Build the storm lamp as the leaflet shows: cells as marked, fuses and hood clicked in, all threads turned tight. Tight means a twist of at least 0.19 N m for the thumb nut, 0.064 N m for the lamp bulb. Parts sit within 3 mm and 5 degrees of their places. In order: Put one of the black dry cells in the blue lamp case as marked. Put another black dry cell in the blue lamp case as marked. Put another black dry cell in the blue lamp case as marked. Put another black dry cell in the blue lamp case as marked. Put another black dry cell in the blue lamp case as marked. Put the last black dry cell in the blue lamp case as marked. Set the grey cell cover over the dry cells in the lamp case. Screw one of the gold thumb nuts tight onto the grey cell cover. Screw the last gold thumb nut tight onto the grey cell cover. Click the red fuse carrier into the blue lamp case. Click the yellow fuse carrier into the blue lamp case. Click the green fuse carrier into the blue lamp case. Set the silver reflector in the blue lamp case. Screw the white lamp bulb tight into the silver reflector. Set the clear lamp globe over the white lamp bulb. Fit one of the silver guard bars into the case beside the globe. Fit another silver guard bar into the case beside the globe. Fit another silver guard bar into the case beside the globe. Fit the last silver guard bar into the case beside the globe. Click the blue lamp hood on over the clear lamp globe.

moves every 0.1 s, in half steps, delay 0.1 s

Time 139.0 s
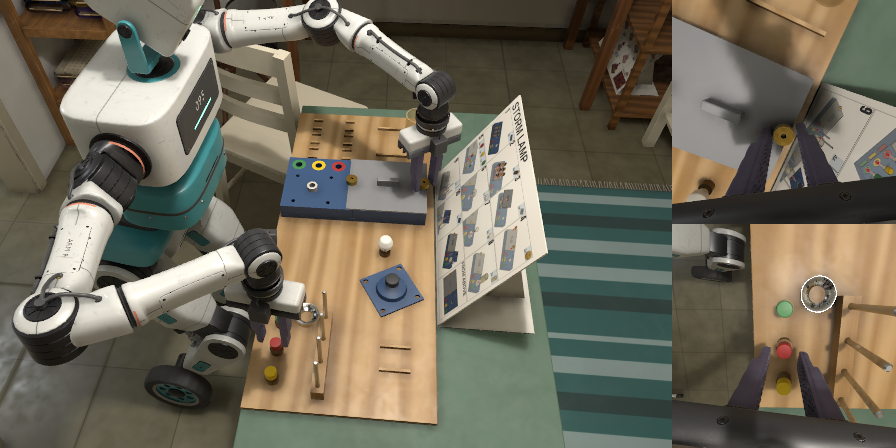C550 R471747385500600500597500477037e404677353 L552747484501600500590499543034e497671535

hold
L500502500500504500484
L500500500500516500500
L500500500500554500500e500498503
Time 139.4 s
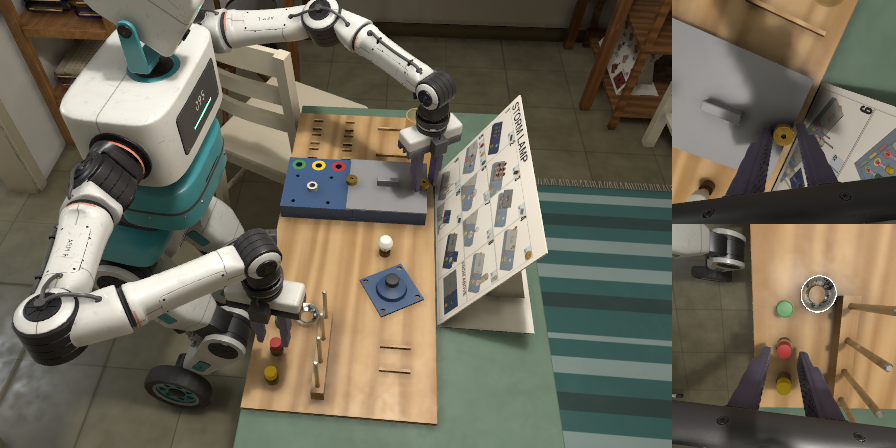C550 R471747385500600500597500477037e404677353 L552747483500600500591499541034e497672534

L501500502500594500500
L501500502500612500500
L501500502500614500500e504506505
L501500502500616500500
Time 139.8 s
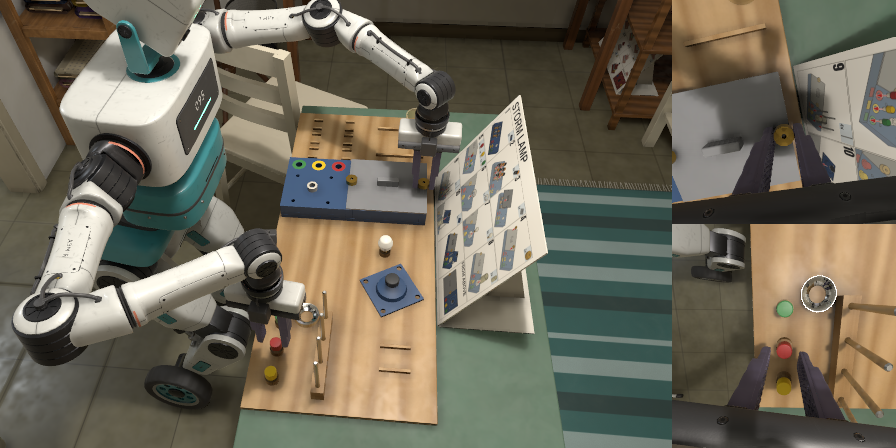C550 R471747385500600500597500477037e404677353 L551747483501600500597499474026e497673535

L501500502500616500491
L503500500501616502500e499506498
L503500500501616502500
L503500500502616499500
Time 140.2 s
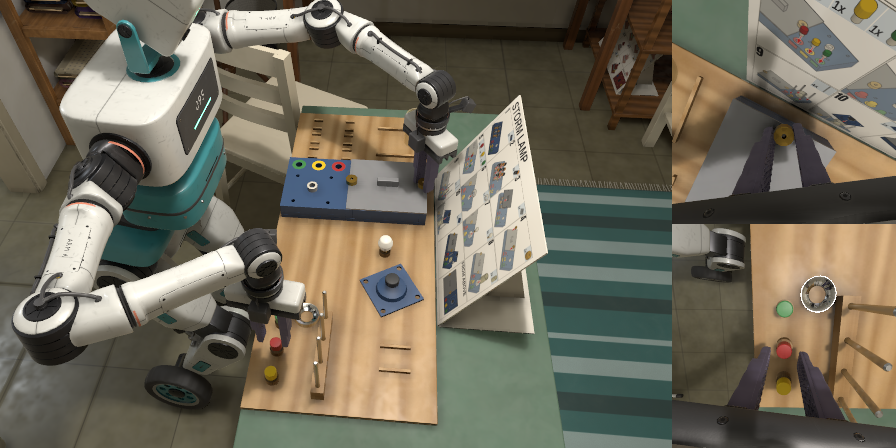C550 R471747385500600500597500477037e404677353 L551747483500600499552499414025e498674536

L503500500502616499500
L502500499500616500500e497502500
L502500499500616500500
L502500499500618500500
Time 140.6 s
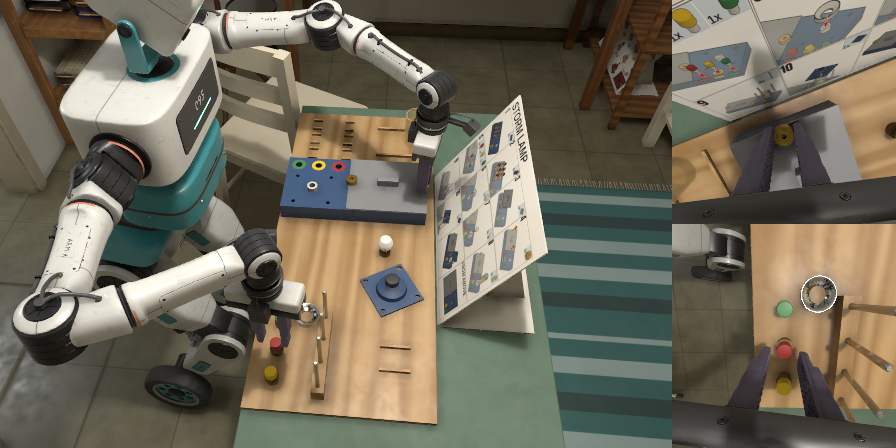C550 R471747385500600500597500477037e404677353 L551747484499600499468499405025e498676536

L502500499500618500500
L502500499500616500500e499502498
L502500499500616500500
L502500499500616500500
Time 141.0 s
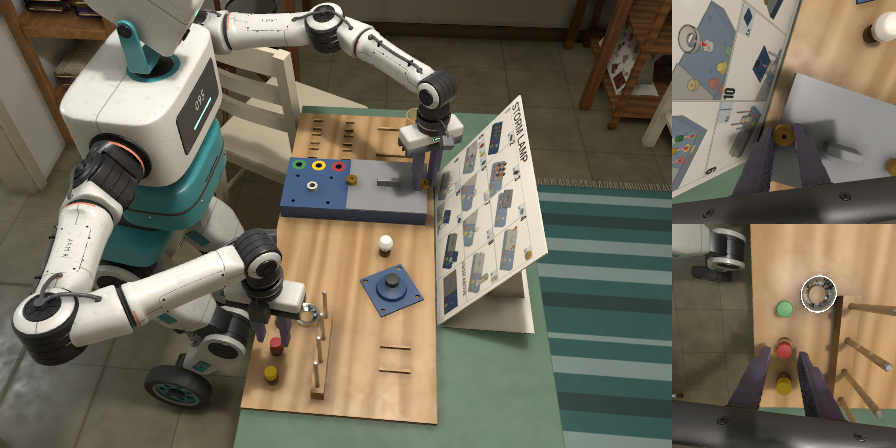C550 R471747385500600500597500477037e404677353 L551747484499600500403499475025e498677536

L502500499500616500500e498502501
L500500500500616500500
L500500500500616500500
L500500500500616500500e502502499
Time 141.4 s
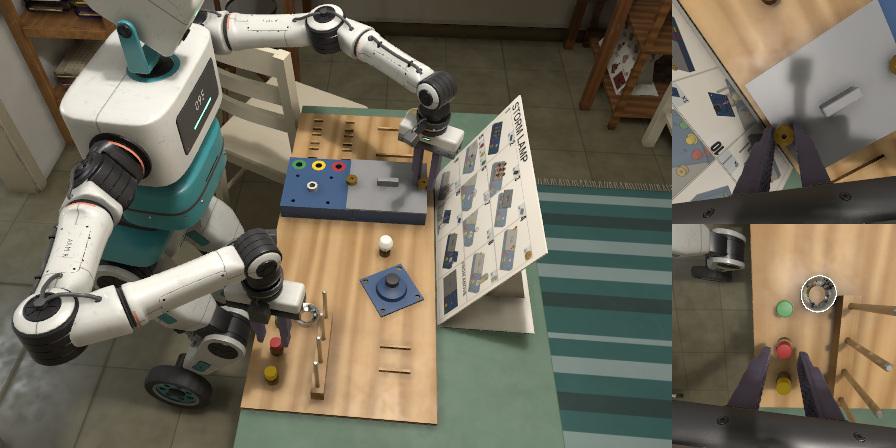C550 R471747385500600500597500477037e404677353 L551747484500600500419500558025e498678536

L500500500501616502500
L500500500501618502500
L500500500500618500500e501502502
L500500500502616499500
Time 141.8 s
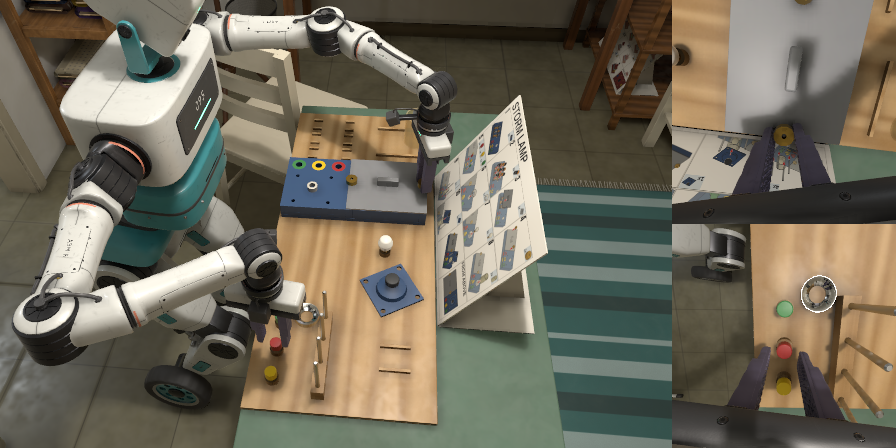C550 R471747385500600500597500477037e404677353 L551747484499600500482500598025e498679536

L500500500502608499500
L500500500500568500500
L500500500500524500500
hold
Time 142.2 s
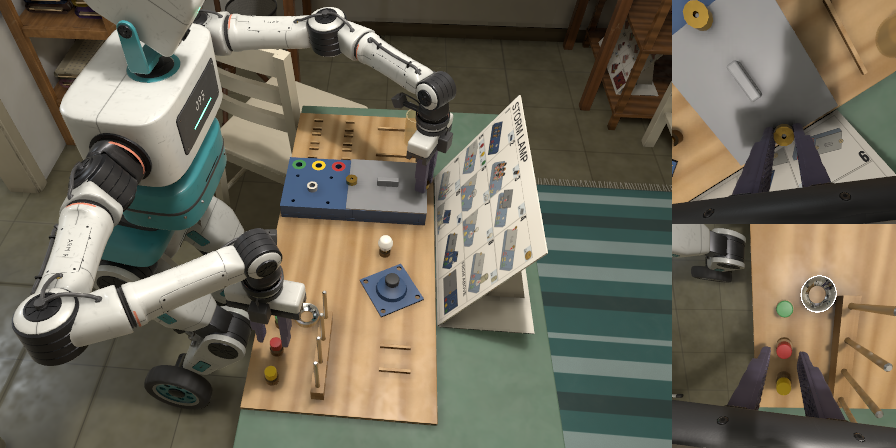C550 R471747385500600500597500477037e404677353 L551747484500600500553500585025e498680537

hold
L500500500500496500510
L500500500500486500509
L500500500500446500500e499492496
L500500500500406500500
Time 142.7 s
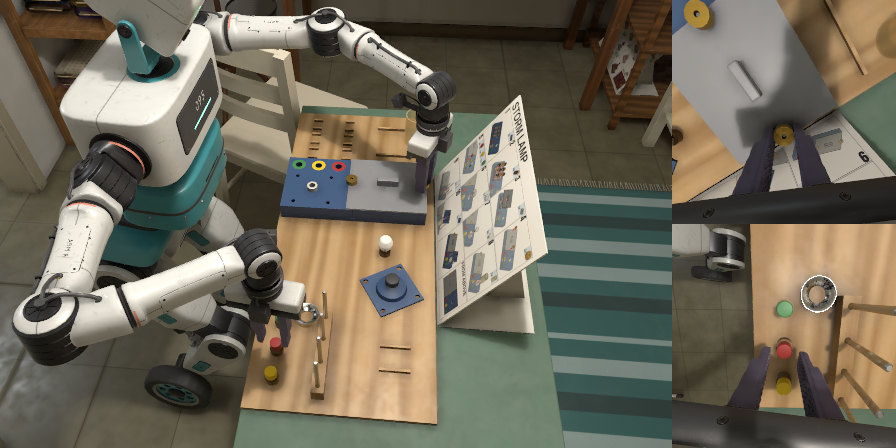C550 R471747385500600500597500477037e404677353 L551747484500600500549500587025e498680537

L500498500500388500500
L500500500500384500500e499496496
L500500500500384500500
L500498500500384500500
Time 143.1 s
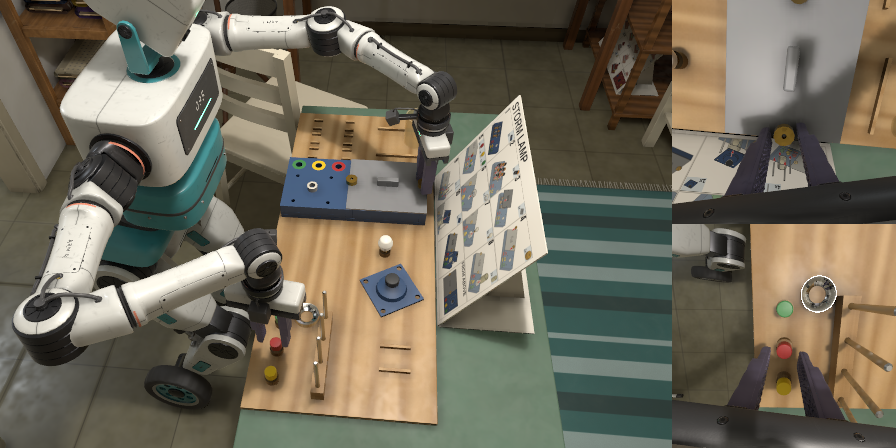C550 R471747385500600500597500477037e404677353 L551747484500600501474499597034e498679536

L500500500500384500500e499494498
L500502500500384500500
L499500498500384500500
L500502500500384500500e498494501
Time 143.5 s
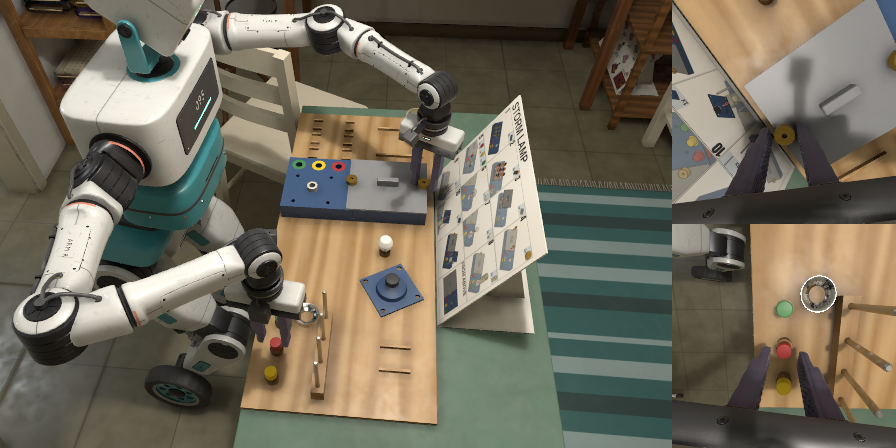C550 R471747385500600500597500477037e404677353 L552747484499600500414499552034e498678536

L500500500500384500500
L500498500500384500500
L500500500500384500500
L500500500500382500500e497490502
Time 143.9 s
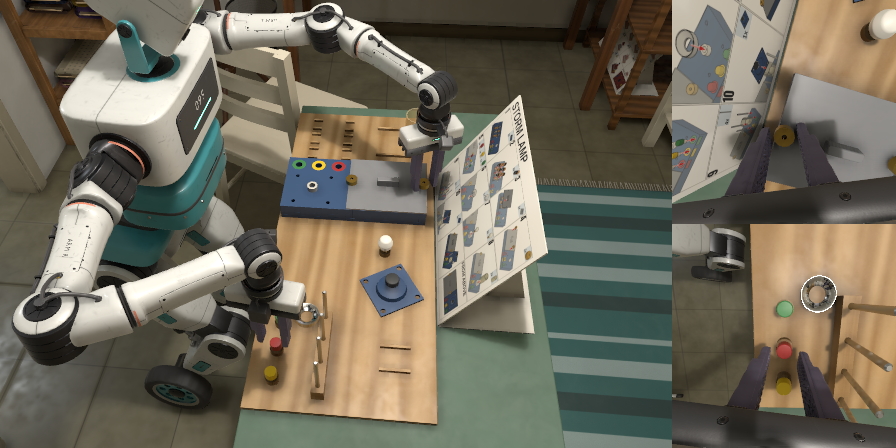C550 R471747385500600500597500477037e404677353 L552747483499600500405499467034e498677536

L500500500500382500500
L500498500500384500500
L498502501500384500500
L500500500499384498500e500490503
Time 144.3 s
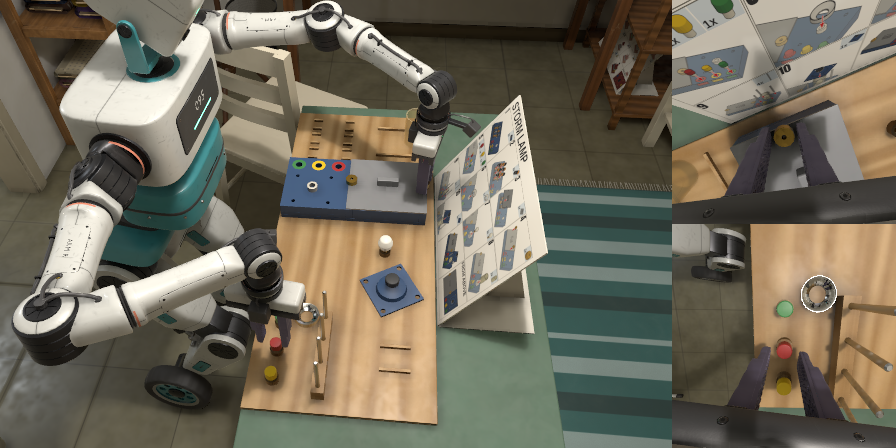C550 R471747385500600500597500477037e404677353 L552747483500600500475500403034e498676536

L500500500499384498500
L500498500500384500500e496490498
L500500500498384501500
L500500500499384498500
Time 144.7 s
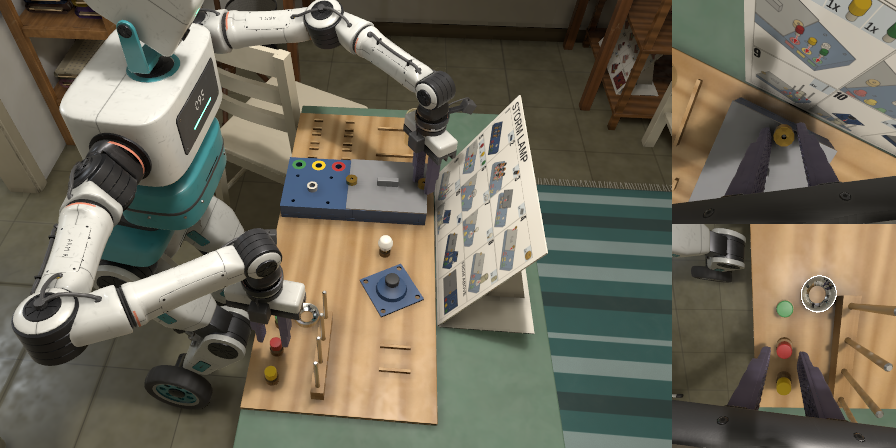C550 R471747385500600500597500477037e404677353 L551747484500600500559500419034e497674536

L500502500500384500500e495490496
L500500500500384500500
L502498499499384498500
L500500500499392498500
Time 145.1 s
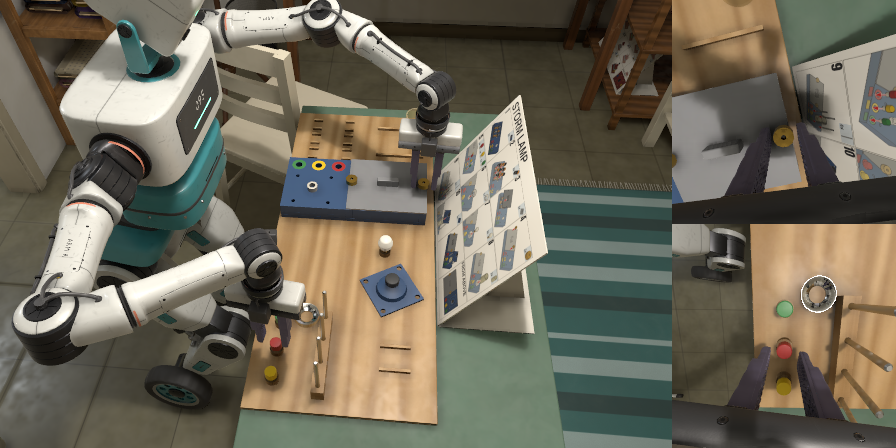C550 R471747385500600500597500477037e404677353 L552747484500600500600500493034e497672535

L501500502500432500500
L500500500500476500500
L500500500500496500500
hold
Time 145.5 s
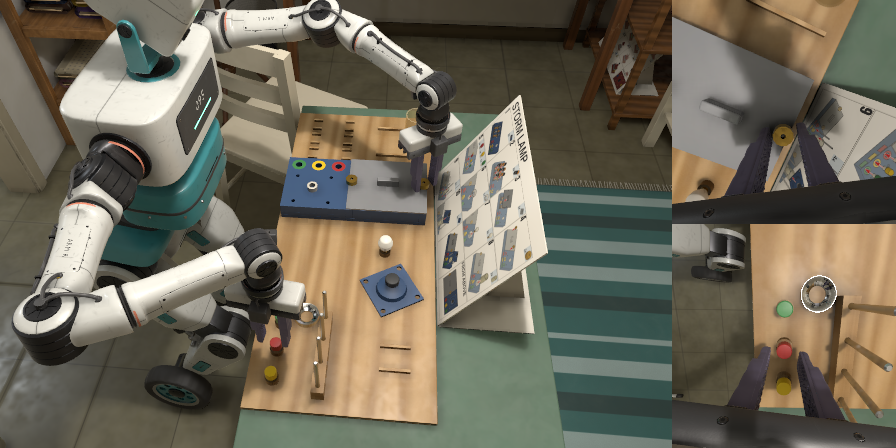C550 R471747385500600500597500477037e404677353 L552747484500600501590499544034e497672535

hold
L499500498500504500483e497494500
L500500500500514500500e499496498
L500500500500552500500
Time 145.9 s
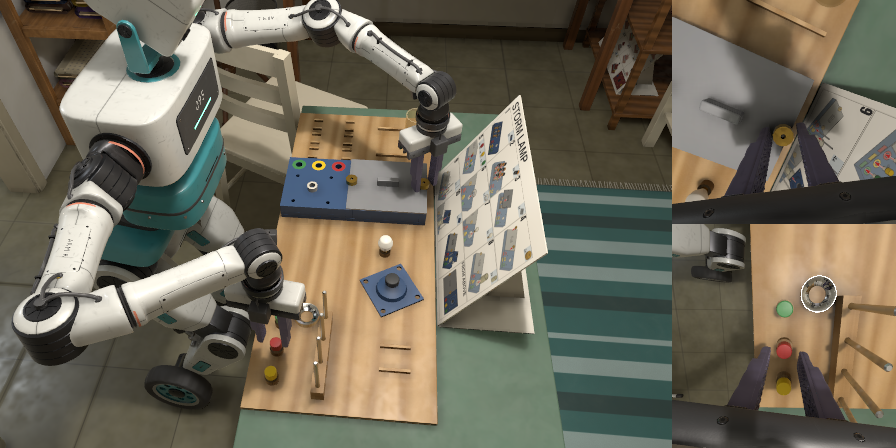C550 R471747385500600500597500477037e404677353 L552747484501600500590499543034e497672534

L500502500500590500500
L500500500500606500500e502504506
L501500502500610500500
L501500502500612500500
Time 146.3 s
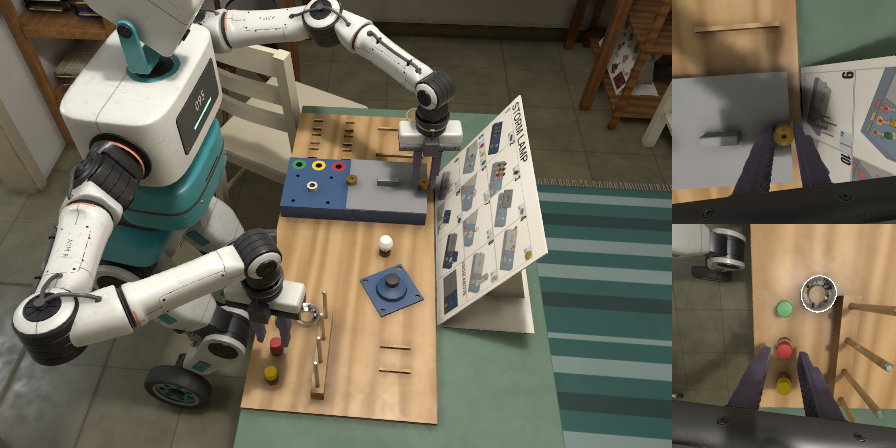C550 R471747385500600500597500477037e404677353 L551747483501600500599499488026e497673535

L501500502501610502500e500506497
L501500502500610500500
L503500500502610499500
L503500500502610499500e500504497
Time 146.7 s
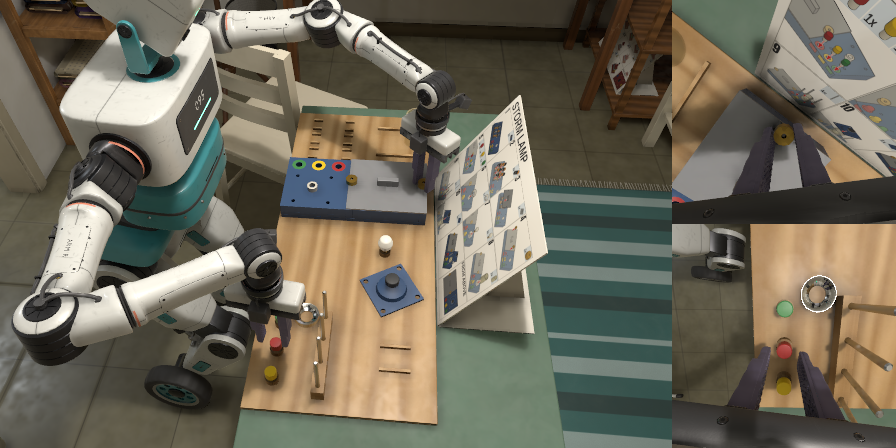C550 R471747385500600500597500477037e404677353 L551747483500600499558499418026e498674536

L503500500500612500500
L503500500500612500500
L503500500500610500500
L502500499500610500500e499500496
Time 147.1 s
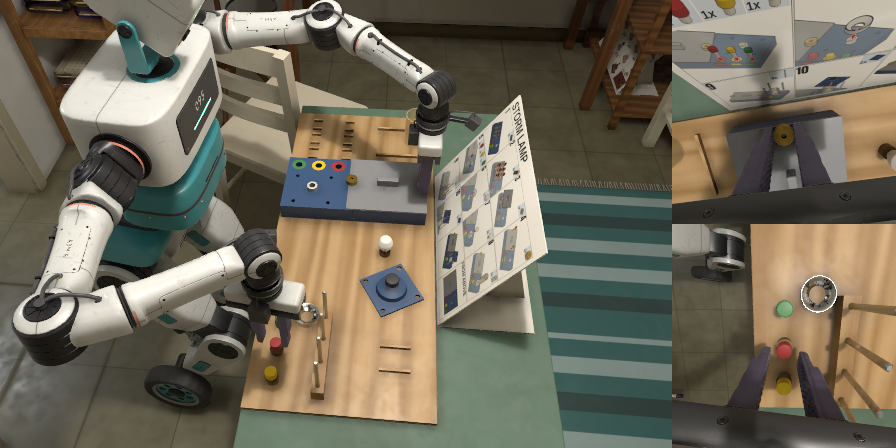C550 R471747385500600500597500477037e404677353 L551747484500600499478499403026e498676536

L502500499500610500500
L502500499500612500500
L502500499500612500500
L502500499500610500500e499502498
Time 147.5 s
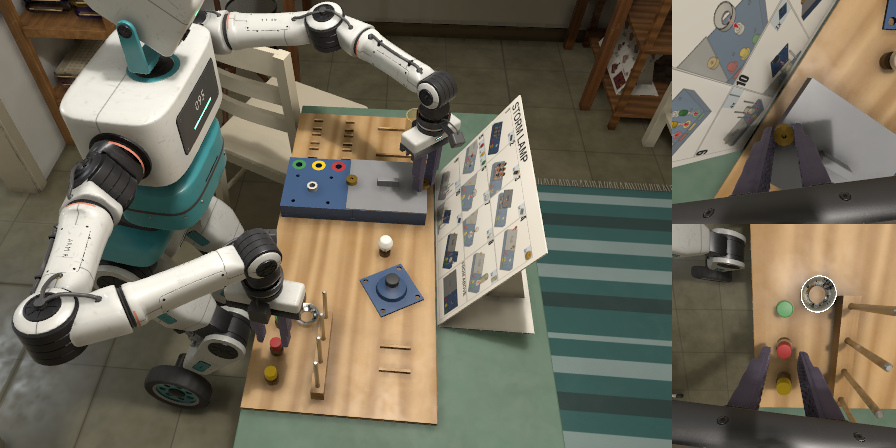C550 R471747385500600500597500477037e404677353 L551747484499600500413499451026e498677536

L502500499500610500500
L502500499500612500500
L502500499500612500500
L500500500500610500500e502500499
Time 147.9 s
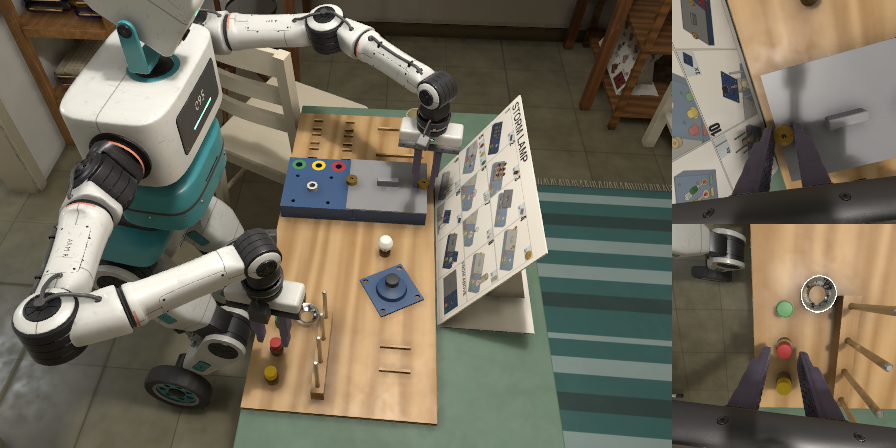C550 R471747385500600500597500477037e404677353 L551747484499600500405499532026e498678536

L500500500500610500500
L500500500500612500500
L500500500500612500500e502500499
L500500500501612502500
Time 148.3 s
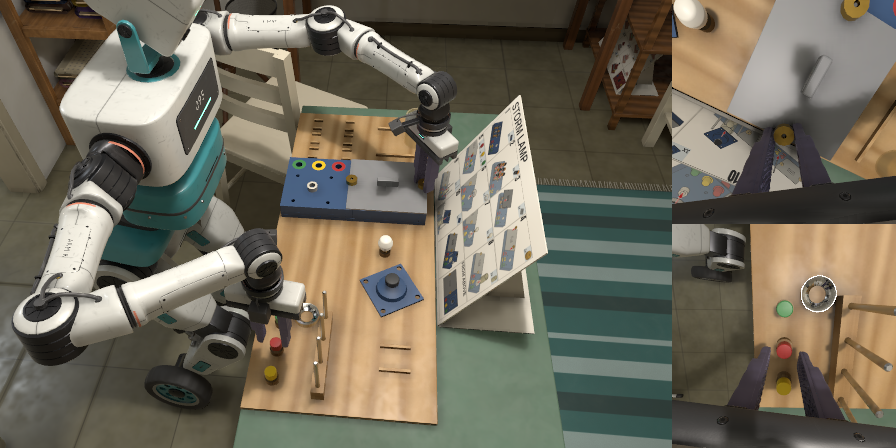C550 R471747385500600500597500477037e404677353 L552747484500600500450500586026e498679536

L499500498501608502500
L500500500500580500500
L500500500500548500500
L498500501500524500500
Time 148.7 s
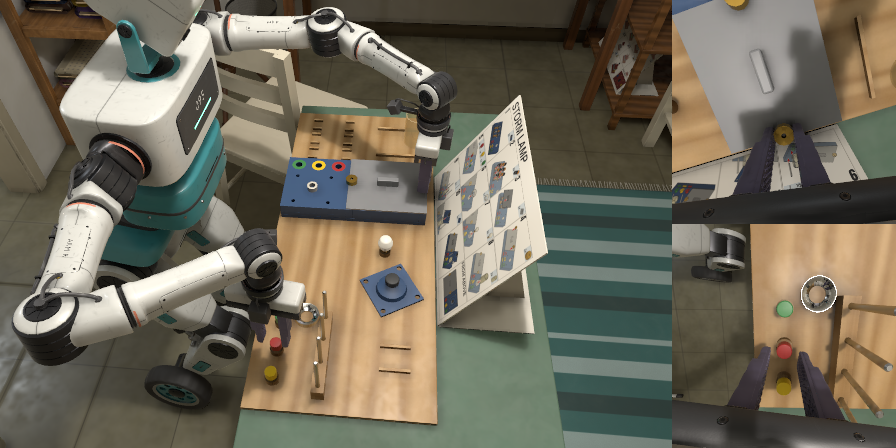C550 R471747385500600500597500477037e404677353 L552747483500600500526500597025e498679536

L498500501500508500492
hold
hold
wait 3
L498500501503524500500
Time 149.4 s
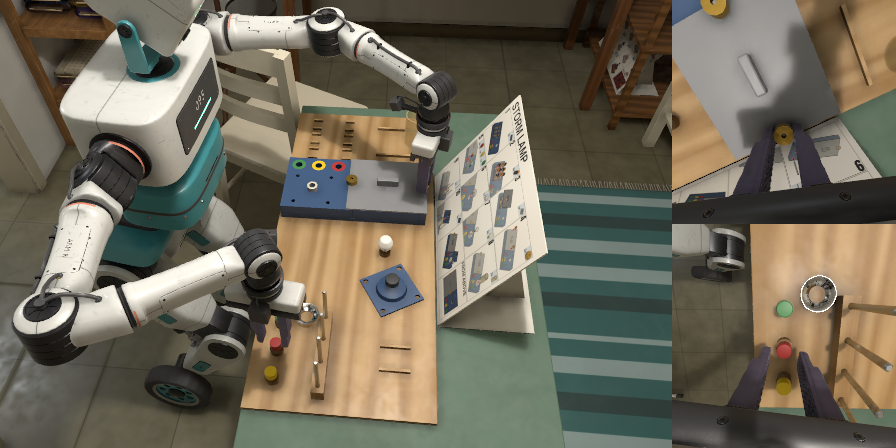C550 R471747385500600500597500477037e404677353 L552747483500600500539500592025e498680537

L498500501503542500500
L500500500500532500500e498492501
L501500502500514500500
hold
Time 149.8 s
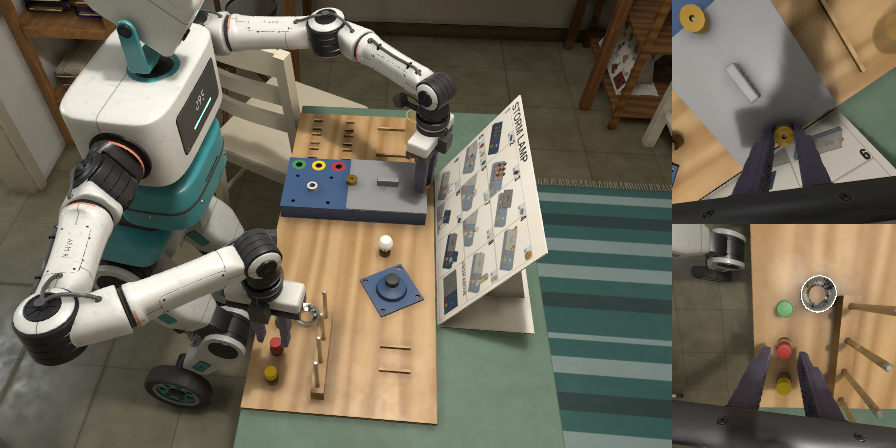C550 R471747385500600500597500477037e404677353 L551747484500600501554499584026e498679536

hold
L500500500500502500540
L500500500500502500540
L500500500500502500540
L500500500500502500540
L500500500500502500540
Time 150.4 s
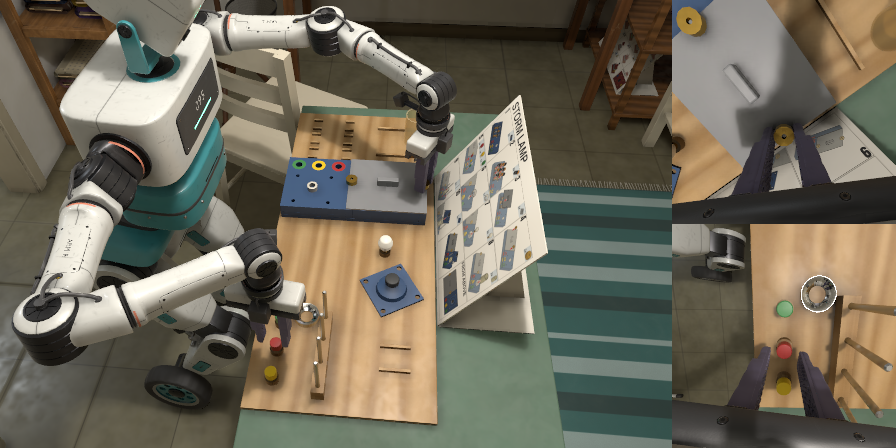C550 R471747385500600500597500477037e404677353 L551747484500600501557500582026e498679536

L500500500500502500532
hold
hold
hold
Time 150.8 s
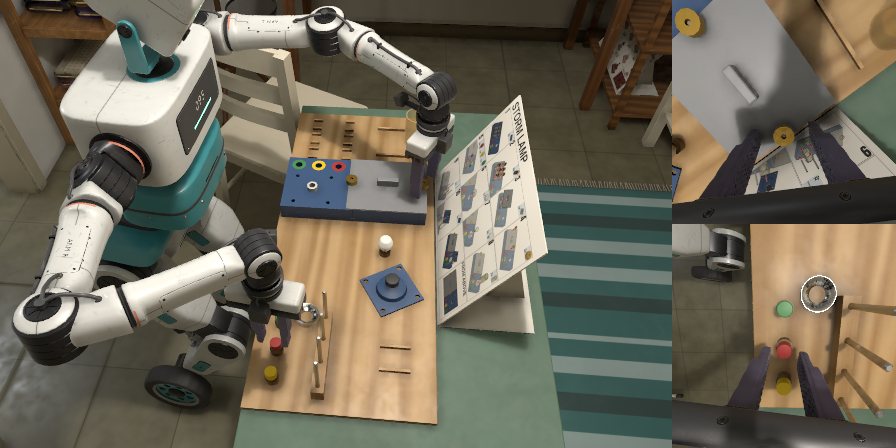C550 R471747385500600500597500477037e404677353 L551747484500600501558500582066e498679536

hold
R500502500 L500494500
R501514502 L500468500500498500500
R502528503499498498500 L501442504500492500500
R501532504 L500444527500466500500
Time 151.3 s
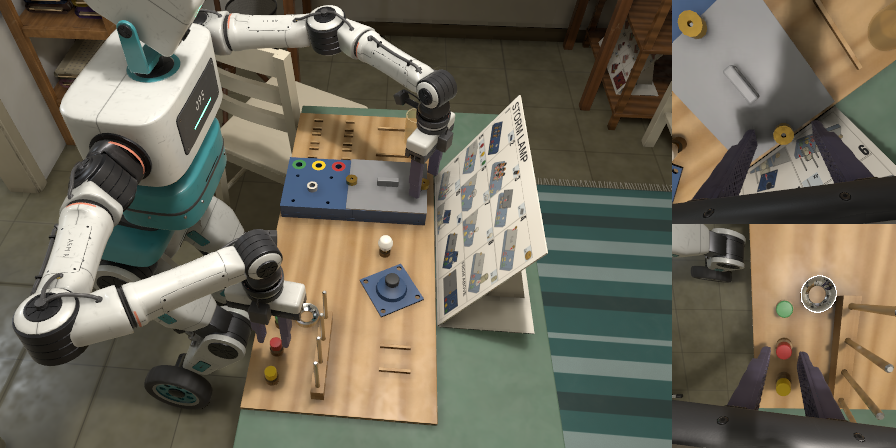C550 R471749386500600500597500477037e404677353 L551745484500600501557500582075e498678536

R500528503 L501458552500436500500
R500516500 L502476563500420500500
L500488564500416500500e498484561
L500496564500416500500e495486561
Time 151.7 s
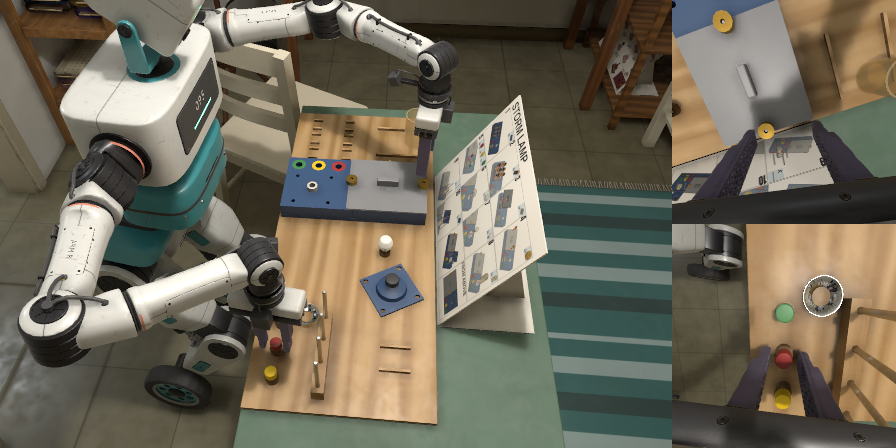C550 R472754386500600500597499478037e405678352 L552735493500600501520499598075e498673545

L501498566500416500500e494492559
L500500564500414500500e493494555
L500500564500414500500e490494554
L500500564500416500500e489498553
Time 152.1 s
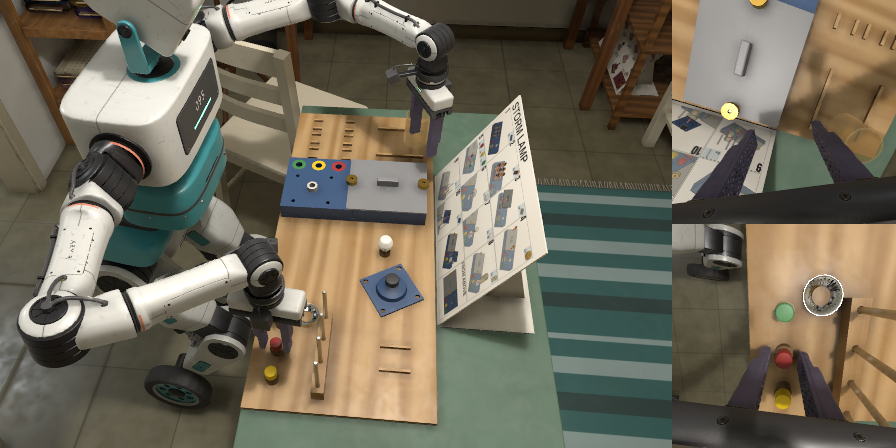C550 R472754386501600500597499478037e405678352 L552734507500600500457500590075e497670558

L501502566498416501500e488496548
L501502566498416501500
L500500564501416502500
L499500563501418502500
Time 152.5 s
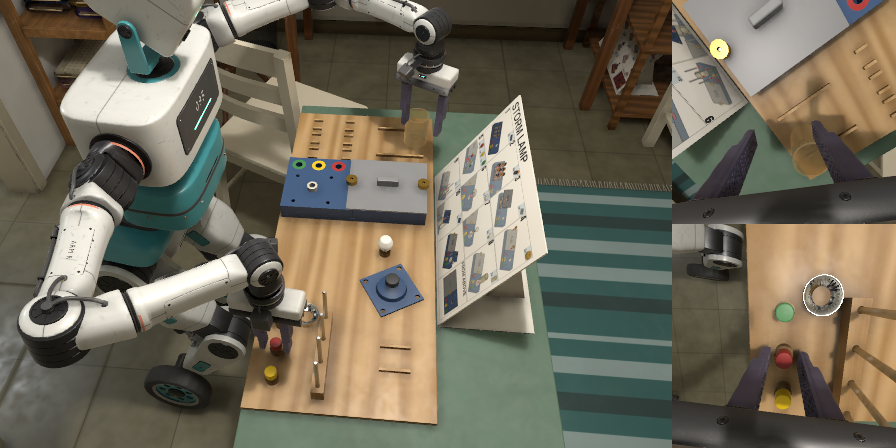C550 R472754386501600500597499478037e405678352 L552735520500600500416500554075e494670569

L501502559500424500500e486496538
L500502547500438500500e487494530
L499500533500456500500
L500500517500476500500
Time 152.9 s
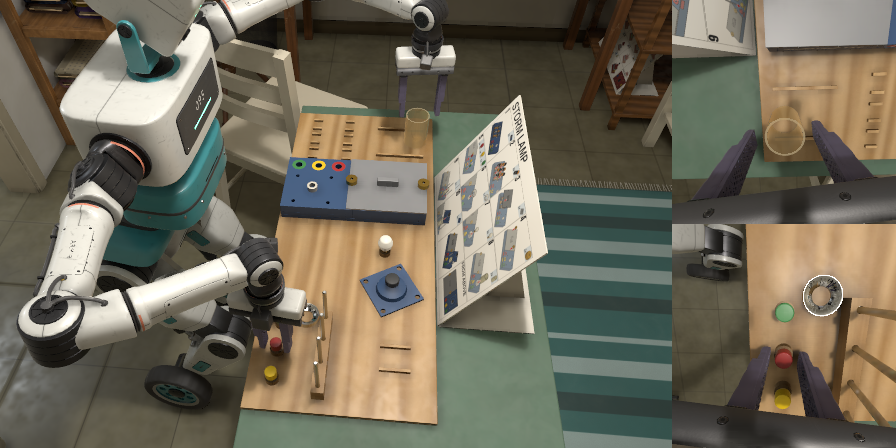C550 R472754386501600500597499478037e405678352 L552735534500600499400500493075e491669578

hold
hold
hold
hold
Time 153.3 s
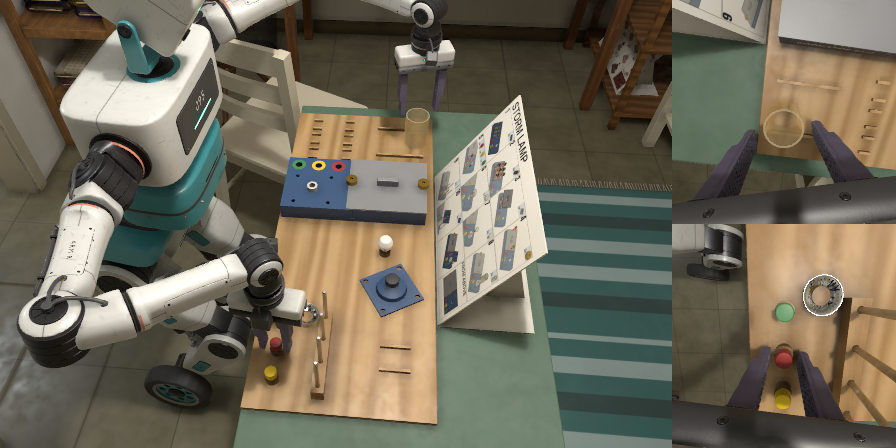C550 R472754386501600500597499478037e405678352 L552735536500600499402500482075e491669579

R500500500500500500474
hold
hold
hold
R500496500
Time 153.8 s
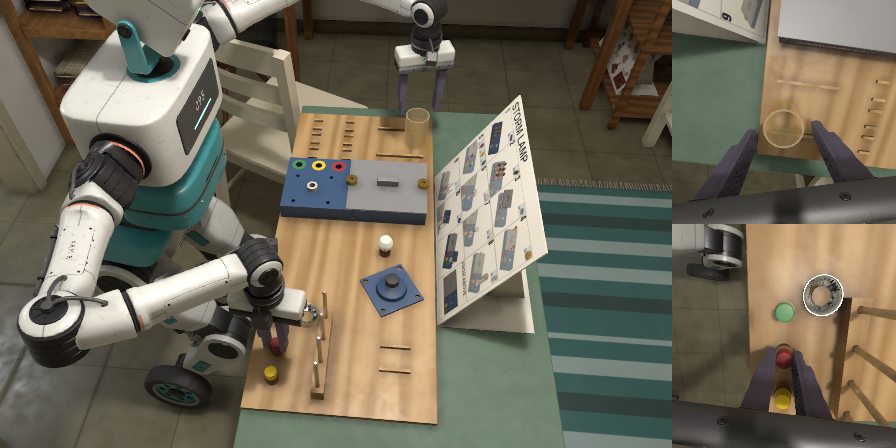C550 R472754386501600500597499478021e405678352 L552735536500600499402500482075e491669579

R501470502
R503444508500498500500
R511430534500486500500
R517430567498474501500
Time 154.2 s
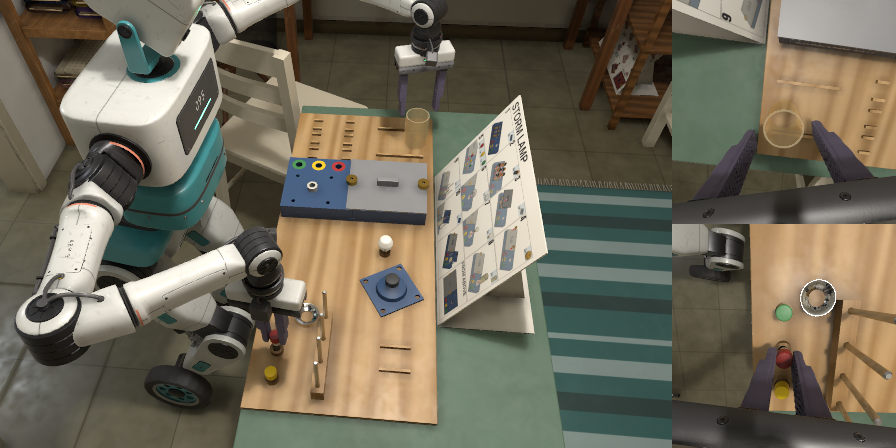C550 R472746387501600500598499479021e405677353 L552735536500600500402500483075e491669579

R526450595498464501500e575442524
R530474612501458502500e588442535
R531492616503454500500e595454544
R531500619503454500500e594464550
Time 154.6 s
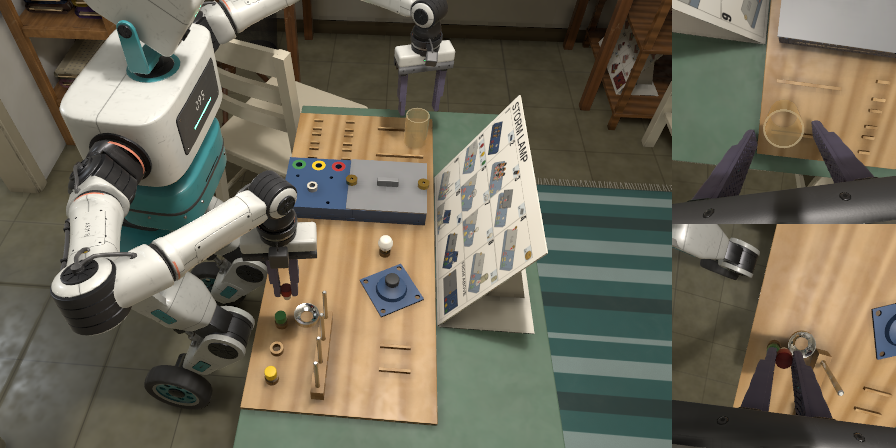C550 R478737409500600499600500508021e420666358 L552735536500600500402500483075e491669579

R532502621503454500500e596470559
R533504619502454499500e594476567
R533504619503454498500e589484573
R532504621503454498500e584492580
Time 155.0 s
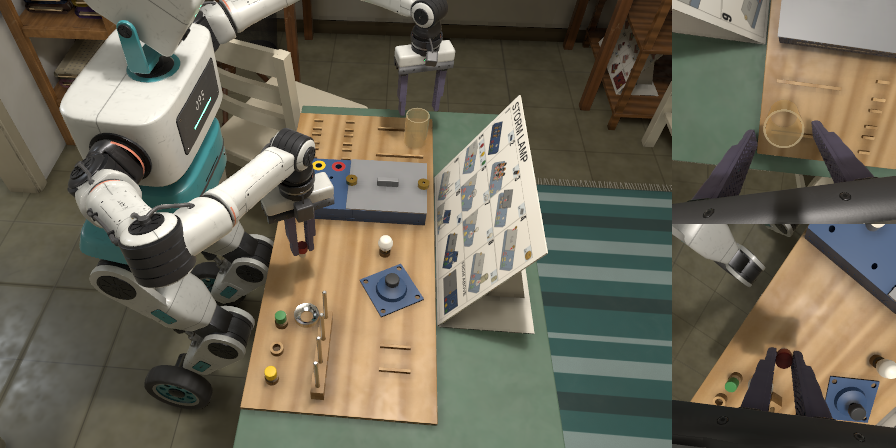C550 R484737434500600499591501541021e441658371 L552735536500600500402500483075e491669579

R532506621503454500500e580500588
R533506619503454500500e572502594
R533504619503454498500
R533504619503454498500
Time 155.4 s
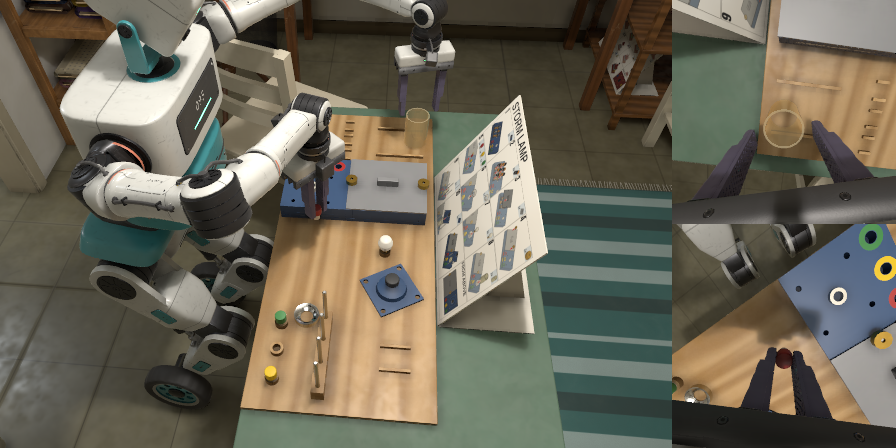C550 R491738460500600499571501570021e459657391 L552735536500600500402500483075e491669579

R535504618502454499500
R535506618502454499500
R533508615503456498500
R531508606503460498500
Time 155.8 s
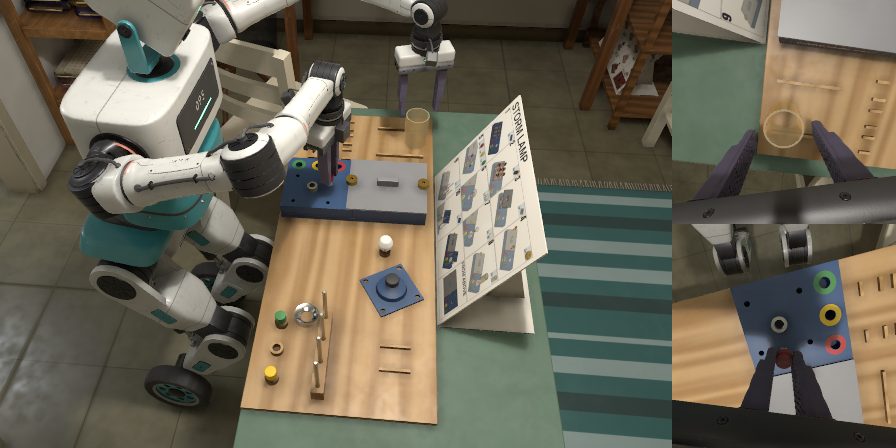C550 R498739486499600500543501590021e470661414 L552735536500600500402500483075e491669579

R526512583502468496500
R520516557500478497500
R511512529502488499500
hold
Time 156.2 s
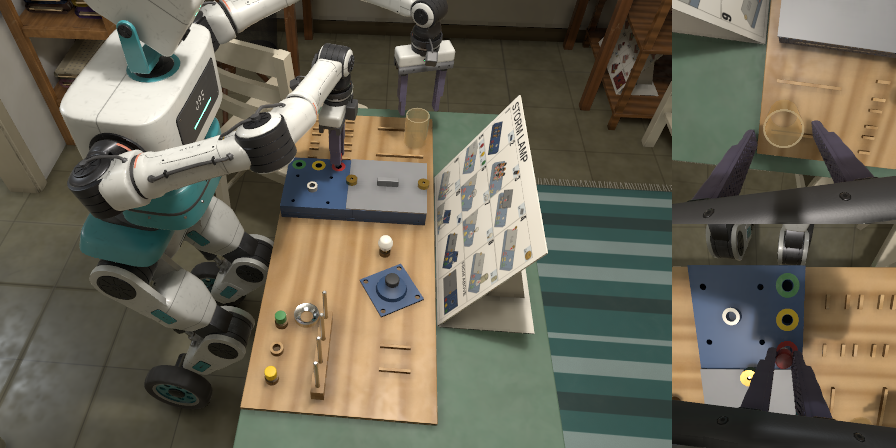C550 R502741501500600500524500597021e473666433 L552735536500600500402500483075e491669579

hold
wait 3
R502500499
hold
R502500499
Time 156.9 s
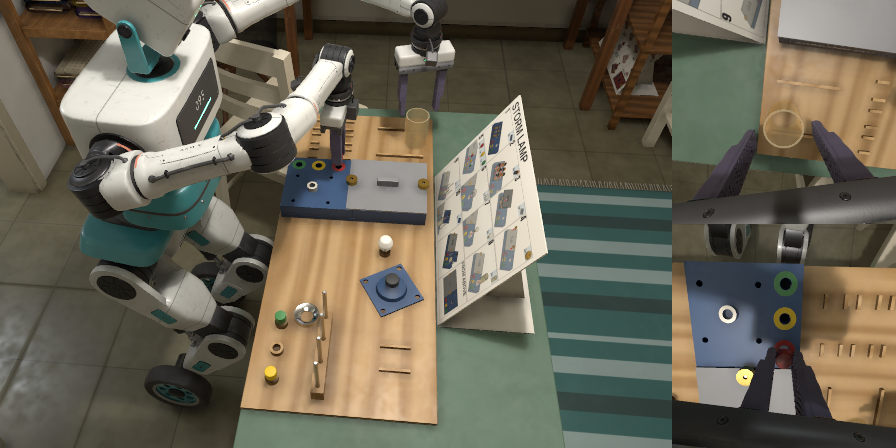C550 R503742502500600501522499597021e473666433 L552735536500600499402500483075e491669579

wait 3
R500502500
R498506501
R498510501
R500510503
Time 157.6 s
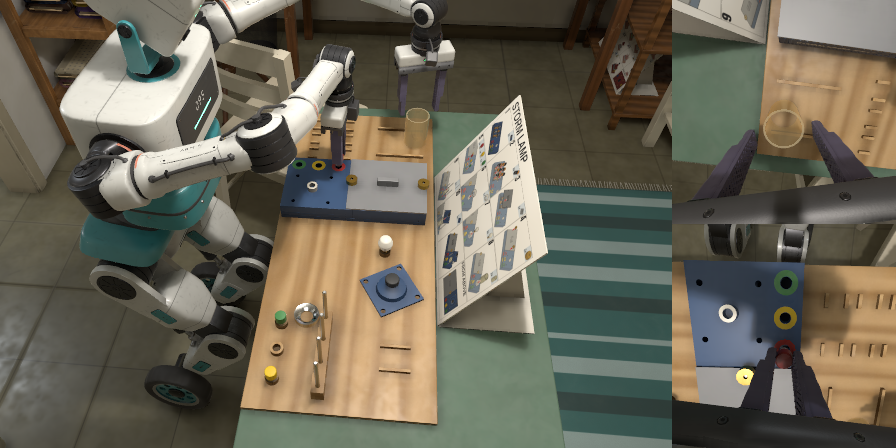C550 R503742502500600501522499597021e473667433 L552735536500600499402500483075e491669579

R501510502
R500510500
R500510500
R500510500
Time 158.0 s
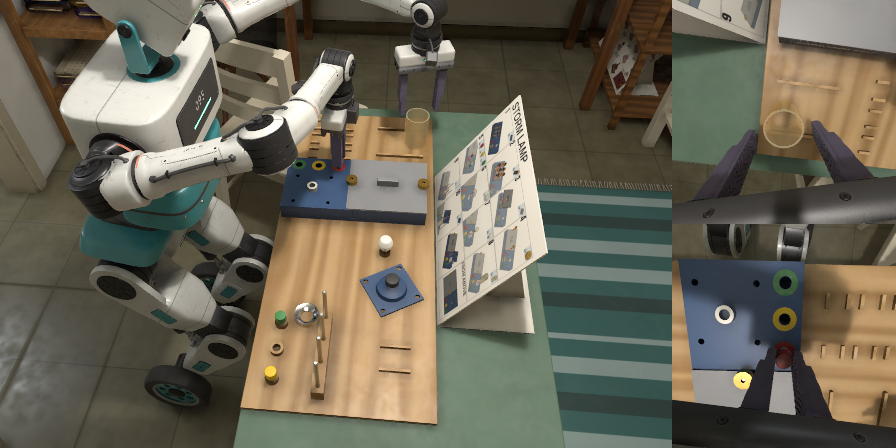C550 R503744502500600501522499597021e474668433 L552735536500600499402500483075e491669579

R500512500
R500514500
R500516500
R500514500
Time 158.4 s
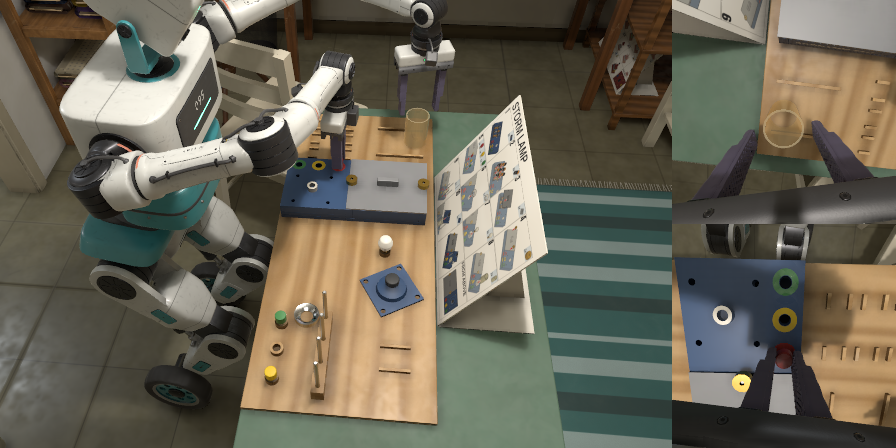C550 R503746502500600501522499597021e474669433 L552735536500600499402500483075e491669579

R500514500
R500518500
R500522500
R500524500
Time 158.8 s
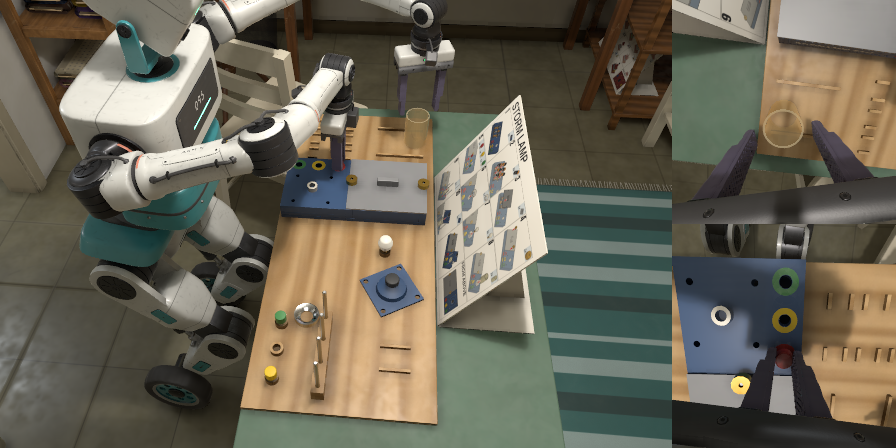C550 R503747502500600501522499597021e474669433 L552735536500600500402500483075e491669579

R500518500
R500518500
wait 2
R500508500
R500498500
R500496500
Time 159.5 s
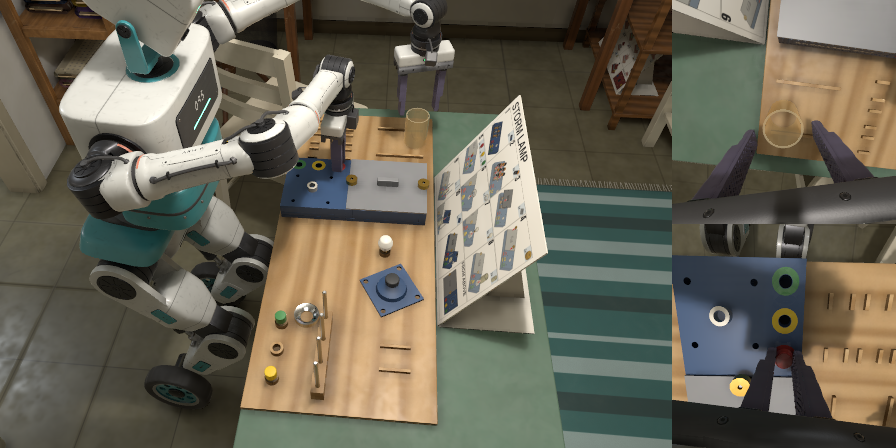C550 R503748502500600501522499597021e474670433 L552735536500600500402500483075e491669579

hold
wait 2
R500500500
hold
hold
